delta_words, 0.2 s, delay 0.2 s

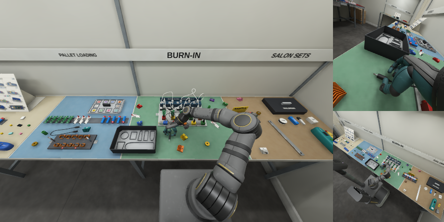R 22 681 383, -7 91 -41, -99 0 16, 9, tips 15 24 91, 15 55 91, 5 37 62. Base. Head 0 48. Camera 698, 0 74 67, 100 0 0

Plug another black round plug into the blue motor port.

R down 16 near 6 tipaway 0 open 1t499501501i500500500m500500500 B500500500
